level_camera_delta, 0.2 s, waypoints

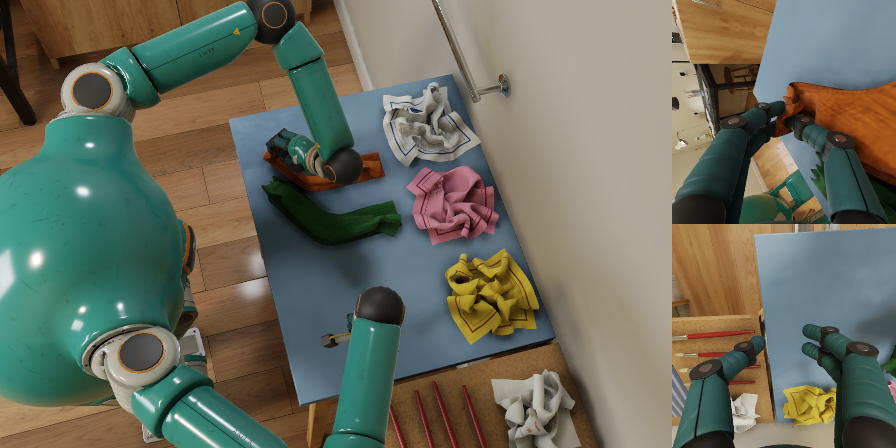R 115 1299 338, -1 100 0, -27 0 96, 40, tips 0 -29 145, 12 28 147, -12 28 147. L -54 1386 792, -55 65 52, 47 76 -45, 0, tips 0 9 146, 12 -6 148, -12 -5 147. Base. Camera 2180, 4 91 41, 100 -5 0

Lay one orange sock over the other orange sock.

R500500500500500500501t500499500i500501500m500500500 L500500500500500500501t500487494i500514494m500511495 B499500500
